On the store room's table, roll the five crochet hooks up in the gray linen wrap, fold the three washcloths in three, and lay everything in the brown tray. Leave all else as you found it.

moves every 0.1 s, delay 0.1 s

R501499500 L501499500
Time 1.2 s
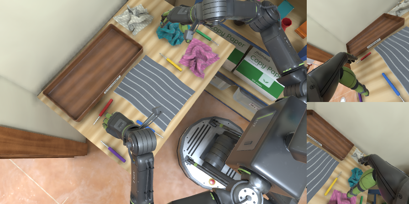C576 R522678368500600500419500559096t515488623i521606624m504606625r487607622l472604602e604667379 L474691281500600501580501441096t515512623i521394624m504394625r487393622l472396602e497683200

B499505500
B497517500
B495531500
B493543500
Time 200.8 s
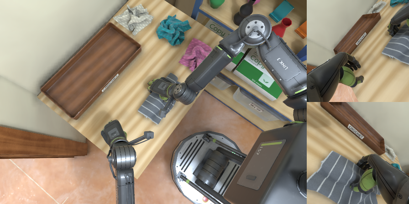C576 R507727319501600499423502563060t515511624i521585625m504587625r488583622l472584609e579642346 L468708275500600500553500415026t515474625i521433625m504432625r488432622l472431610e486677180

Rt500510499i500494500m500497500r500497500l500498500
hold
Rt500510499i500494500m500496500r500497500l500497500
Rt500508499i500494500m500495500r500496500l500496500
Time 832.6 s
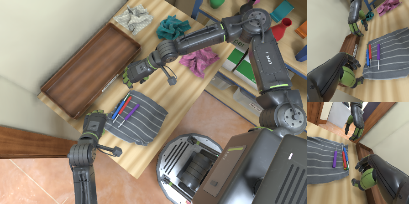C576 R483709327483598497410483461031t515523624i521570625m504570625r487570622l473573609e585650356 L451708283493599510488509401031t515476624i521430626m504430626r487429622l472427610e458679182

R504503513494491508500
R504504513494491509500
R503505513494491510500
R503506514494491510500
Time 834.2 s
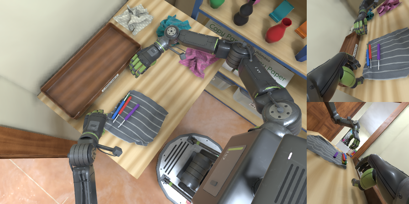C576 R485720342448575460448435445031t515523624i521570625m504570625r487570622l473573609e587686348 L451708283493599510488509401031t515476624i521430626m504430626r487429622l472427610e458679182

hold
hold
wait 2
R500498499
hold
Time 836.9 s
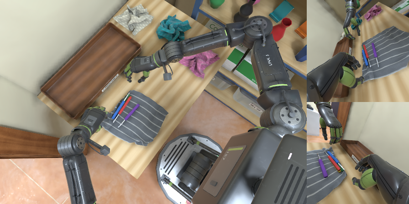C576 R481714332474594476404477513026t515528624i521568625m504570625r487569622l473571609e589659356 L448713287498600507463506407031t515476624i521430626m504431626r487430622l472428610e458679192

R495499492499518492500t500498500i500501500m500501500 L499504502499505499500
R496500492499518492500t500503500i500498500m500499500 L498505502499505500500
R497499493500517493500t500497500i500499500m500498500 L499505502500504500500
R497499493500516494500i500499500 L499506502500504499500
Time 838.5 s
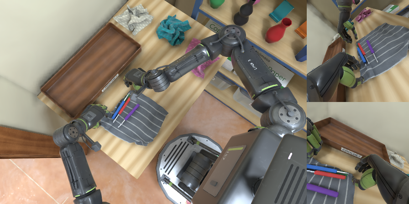C576 R478720325485598485431500573026t515526624i521567625m504568625r487569622l473570609e570664351 L446721291502600503448504415031t515476624i521430626m504431626r487430622l472428610e460680201

R500501500 L501501500
R500505499 L501505500
R501509499 L502509499
R500511498 L502510499
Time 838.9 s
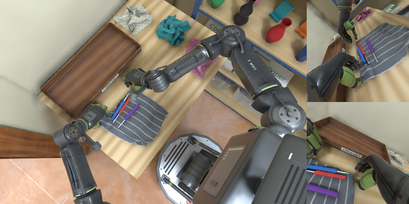C576 R478722325485598486431500573026t515526624i521567625m504568625r487569622l473570609e570665351 L447722291502600503448504415031t515476624i521430626m504431626r487430622l472428610e460681201

R500510498 L502510499
R500509499 L502509499
R501506499 L502506499
R501502499
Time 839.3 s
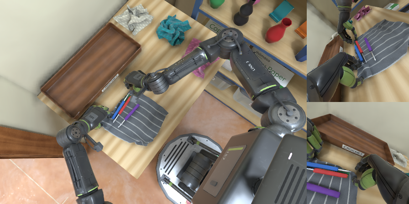C576 R477726325485598486431500573026t515526624i521567625m504568625r487569622l473570609e570667350 L447726291502600503448504415031t515476624i521430626m504431626r487430622l472428610e461683201

Lt500499500
hold
Rr500499500l500499500 Li500502500m500502500r500502500l500501500
Rt500501500r500497500l500497500 Lt501497500i500503500r500507500l500507500
Rt500506499i500497500m500499500r500495500l500495500 L502501500501500499500t501491499i500506499m500503499
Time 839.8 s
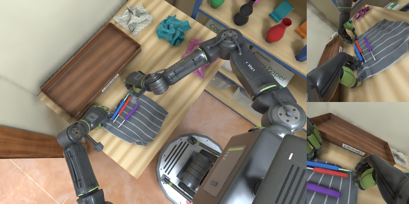C576 R477726325485598486431500573026t515526624i521567625m504568625r487568622l473570610e569668350 L447727291502600503448504415030t515476624i521431626m504432626r487431622l472429610e461683201

Rt500503500i500496500m500496500l500496500 Lt501486497i499508498m500504499
R501499499501500500500t500503500i500496500r500496500l500497500 Lt501486497i499507498m500504499r500503500l501503500
Rt500501501i500496500m500496500l500497500 Lt501490497i500505498m500504499r500503500l501503500
R501499499501500501500t500502501i500496500m500496500r500497500l500497500 L502499501i500504499m500503499
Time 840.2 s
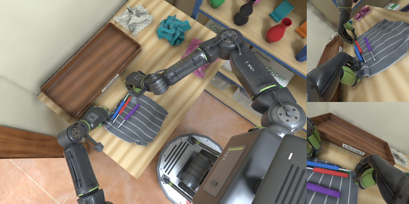C576 R477726325485598486431500573018t515530624i521563625m504564625r487562622l473565610e569668350 L447727291503600504448505415008t516461621i520440624m504437624r487438622l473436610e461684201

Rt500503500i500496500m500496500r500497500l500497500 L501499501501500500500m500503500r500503500l500502500
Rt500504500i500496500m500496500r500496500l500497500 L501499500501500499500t500498500l500502500
Rt500505500i500496500m500496500r500496500l500496500 L501499500501500499500t500498500i500502500m500502500
R501499500501500501500i500496500m500496500r500496500l500496500 Lt500498500r500502500l500502500
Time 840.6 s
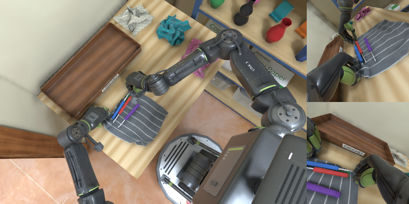C576 R477726325484598487431499573011t515533624i521558625m504559625r487559622l473561610e569668350 L448727291503600505448506415003t516459621i521443623m504439624r487441622l473439610e461684202

Rt500504500i500495500m500496500r500495500l500494500 L501499500501500500500t500498500i500502500m500502500l500502500
R501499499501500501500t500505500i500495500m500495500r500495500l500494500 Lt500498500i500502500m500502500r500502500l500502500
Ri500495500m500495500r500494500l500494500 L501499499501500500500t500497500m500502500
Rt500505500i500495499m500495500r500494500l500494500 Li500503500m500502500r500502500l500502500
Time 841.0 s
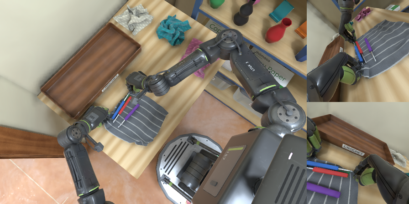C576 R478726325483598488431497573000t515539625i521552626m504553625r487552622l472554610e570668350 L448727292504600506448507415000t516458621i521443624m504441624r487443622l473441610e461684201

Rt500505500i500495499m500495500r500495500 Lt500496499i500504499m500502500r500502500
Rt500506500i500495499m500495500 L501499500m500503500r500502500l500502500
Rt500507499m500496500 Lt500495499i500505499r500502500l500502500
Rt500505499i499498500m500499500
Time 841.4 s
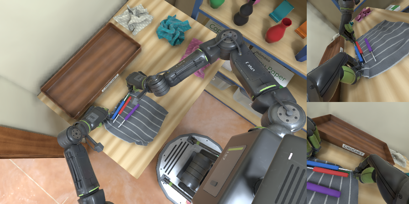C576 R478726325483598488431497573000t515541626i522550626m504549626r487548622l472550610e570668350 L448727292504600507448508415000t516458622i521444624m504443625r487445622l473443610e461684201

Rt501511496i499495498m501496498 Lm500502499r500502500l500502500
Rt502517494i498491496m501495497 Lt500493498i500506498m500503499r500502500l500502500
Rt502518493i498490496m501494497
Li499507498m500503499
Lt500493497m500503499r500501499l500501500
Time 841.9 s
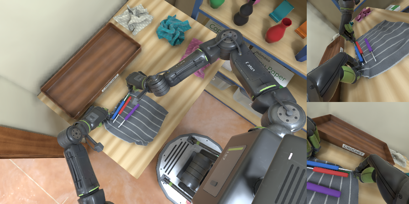C576 R477726325483598488431497573000t514543625i520550626m504549626r487547622l472549610e570668350 L448727292504600507448508415000t516458622i521444625m504444625r487448622l472446610e461684201

R501498500t502517494 L501499499
R501497500 L501497499t500492497m501504499r500501500
R500496500 L500496499
R500496500 L500494499
R501495500 L500493499i500507498m500503499l500501500
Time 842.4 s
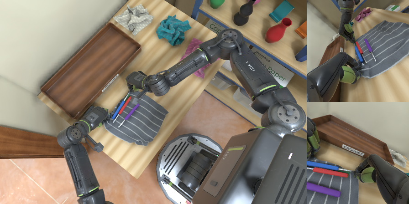C576 R477726325483598488431497573000t514543625i520551626m504549626r487547622l472549610e570668350 L448727291504600507448508415000t516458622i520444625m504445625r487449622l472447610e461684201

R501495500 L499492499
R501495500 L499492499r500501500
R501495500 L500493499
R501495500e499495501 L500494499t500491497i500507497
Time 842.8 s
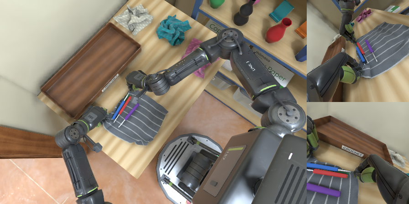C576 R477724325483598488431497573000t514543625i520551626m504549626r487547622l472549610e570667350 L447724291504600507448508415000t516458623i521445625m504445625r487449622l472447610e461683201

R501495500 L500495499m500503499
hold
Ll500501500
Lm500504498
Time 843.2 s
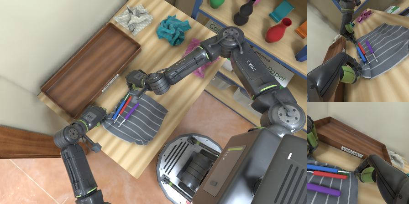C576 R477723325483598488431497573000t514543625i520551626m504549626r487547622l472549610e570666351 L447722291504600507448508415000t516458623i522445625m504445625r487450622l472448610e460682201

hold
hold
hold
hold
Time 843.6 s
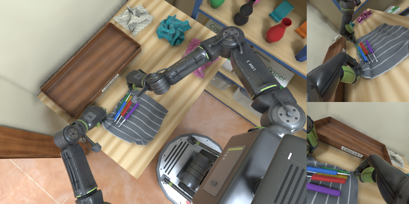C576 R477723326483598488431497573000t514543625i520551626m504549626r487547622l472549610e570666351 L447722291504600507448508415000t516458623i522445625m504446625r487450622l472448610e460682201

hold
L501498499
R501498499 L501497499
L500495499
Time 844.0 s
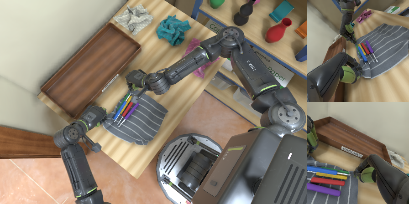C576 R478723325483598488431497573000t514543625i520551626m504549626r487547622l472549610e570666351 L447722291504600507448508415000t516458623i522445625m504446625r487450622l472448610e460682201

R501497500 L500494499
R501496500 L500493499
R501496499 L501493498
R502496499 L501492498
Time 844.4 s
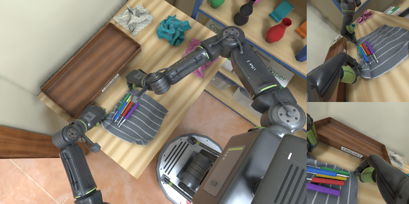C576 R478722325483598488431497573000t514543625i520551626m504549626r487547622l472549610e570665351 L447720291504600507448508415000t516458623i522445625m504446625r487450622l472448610e460681201

R502496499 L501492498
R502495500 L501491498
R502495499 L501491498e498494499
R502496499501500501500 L501491498e498494499
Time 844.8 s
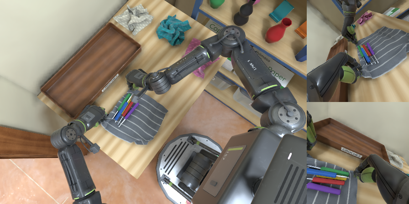C576 R478721325483598488431497573000t514543625i520551626m504549626r487547622l472549610e570665351 L447717290504600507448508415000t516458623i522445625m504446625r487450622l472448610e459681200

R503496498502500502500 L502491498501500501500e498496497
R504497498502500503500 L503491498502500502500
R503497497503500504500 L504491497503500504500
R503497497504500504500 L504492497503500504500
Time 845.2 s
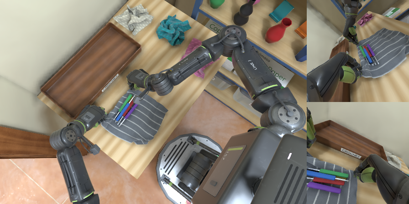C576 R479719325479597491432492573000t514543625i520551626m504549626r487547622l472549610e572665351 L447713290501600509448508415000t516458623i522445625m504446625r487450622l472448610e458679197

R503497497503500504500 L503494497503500504500
R503498498503500504500 L503494498503500504500
R503498499503500504500 L503495498503500504500
R502498499502500503500 L503495498503500503500
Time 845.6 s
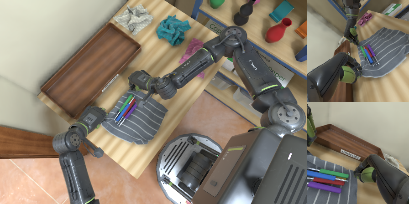C576 R480719324473596496432484572000t514543625i520551626m504549626r487547622l472549610e573667352 L448711289495599514447509415000t516458623i522445625m504446625r487450622l472448610e458679194

L502497498502500502500
R501499499 L501498499
hold
hold
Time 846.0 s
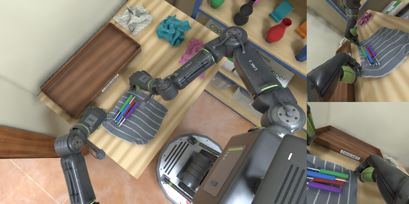C576 R480719324472596496433483572000t514543625i520551626m504549626r487547622l472549610e573667352 L448710289493599515447509416000t516458623i522445625m504446625r487450622l472448610e458679192

hold
hold
hold
hold
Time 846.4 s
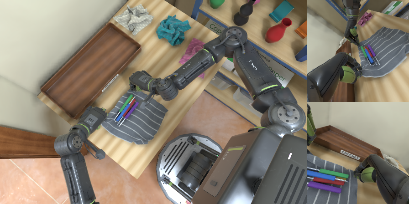C576 R480719324472596496433483572000t514543625i520551626m504549626r487547622l472549610e573667352 L448710289493599515447509416000t516458623i522445625m504446625r487450622l472448610e458679192

hold
hold
hold
hold
hold
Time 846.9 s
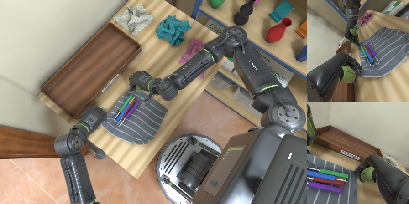C576 R480719324472596496433483572000t514543625i520551626m504549626r487547622l472549610e573667352 L448710289493599515447509416000t516458623i522445625m504446625r487450622l472448610e458679192

hold
hold
hold
hold
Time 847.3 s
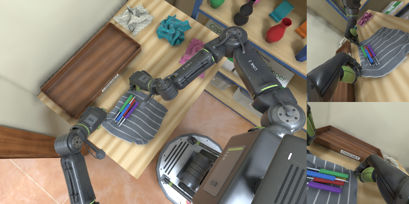C576 R480719324472596496433483572000t514543625i520551626m504549626r487547622l472549610e573667352 L448710289493599515447509416000t516458623i522445625m504446625r487450622l472448610e458679192

hold
hold
hold
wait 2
R500499500 L500501500500500501500
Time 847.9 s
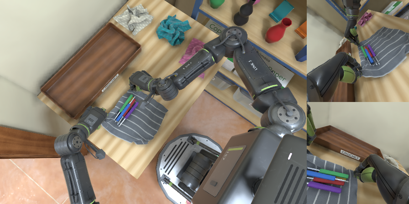C576 R480719324472596496433483572000t514543625i520551626m504549626r487547622l472549610e573667352 L448710289493599515447509416000t516458623i522445625m504446625r487450622l472448610e458679192

R500500501 L498503501
R499501501499500499500 L498504501501500502500
R499502501 L497504502502500503500
R499502501499500498500 L497505502502500503500
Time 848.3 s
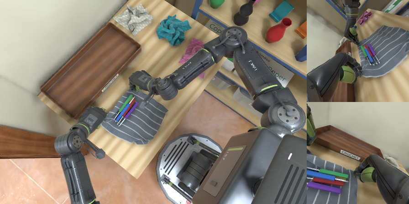C576 R479719324473596496432484572000t514543625i520551626m504549626r487547622l472549610e573667351 L447712289492598516447509416000t516458623i522445625m504446625r487450622l472448610e458680193

R499502501499500498500 L496506502502500503500
R498502501498500498500 L496507502503500503500
R499503501498500498500 L496508502503500503500
R499503500499500498500 L497509501502500503500
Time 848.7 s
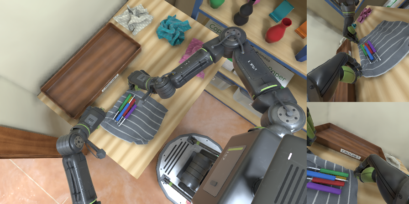C576 R478721325476597494432488572000t514543625i520551626m504549626r487547622l472549610e572667351 L445715291487597519447510416000t516458623i522445625m504446625r487450622l472448610e459681192

R499503501499500498500 L497509502502500503500
R499504501498500498500 L497509502502500503500
R499504501498500498500 L497509502502500502500
R499503501499500498500 L497508501502500502500
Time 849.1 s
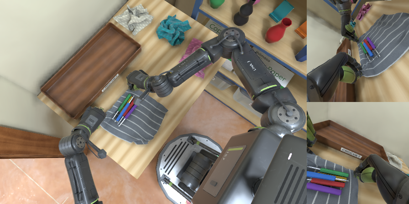C576 R478723325479597491432491573000t514543625i520551626m504549626r487547622l472549610e571667351 L443719292483596522446510416000t516458623i522445625m504446625r487450622l472448610e460684192

R500503500499500498500e496497499 L497507501502500502500
R500503500499500498500 L498507501501500502500
R500502500499500499500 L499507501501500502500
R500501500499500499500 L500506501
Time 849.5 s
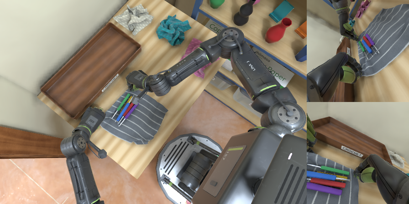C576 R477724326482598490432495573000t514543625i520551626m504549626r487547622l472549610e570667350 L442723293481595524446510416000t516458623i522445625m504446625r487450622l472448610e461685192

R500501500499500499500 L500503500
Rt502512496i500493498m500497498r500502500l500502500 L500501500500500501500
Rt501502498i501500499m500503499r500506500l500504499
Rt501496499i501504499m500506499r500508500l500508500
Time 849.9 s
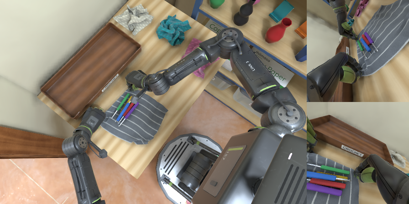C576 R477725326483598488432497573000t514543625i520551626m504549626r487548622l473550610e570667350 L441725293479595525446510416000t516458623i522445625m504446625r487450622l472448610e461686192

Rt501495500i500505500m500507500r500507500
Rt501495500i500505500m500506500l500505500
Rt500498500i500503500m500502500
hold
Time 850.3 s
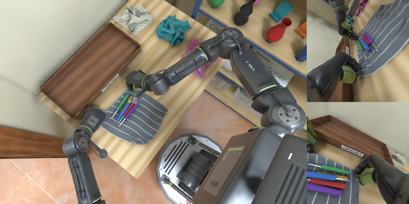C576 R477725326483598488432497573003t515537625i521555626m504557625r487556622l473558609e570667350 L441725293479595525446510416000t516458623i522445625m504446625r487450622l472448610e461686192

Rt500498500i500503500m500502500r500503500l500503500
hold
hold
hold
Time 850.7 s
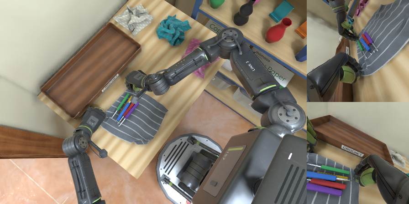C576 R477725326483598488432497573008t515535625i521558626m504559625r487559622l473561609e570667350 L441725293479595525446510416000t516458623i522445625m504446625r487450622l472448610e461686192

Rt500497500i500503500m500503500r500503500l500503500
hold
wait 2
Rt500497500i500503500m500503500r500503500l500503500
hold
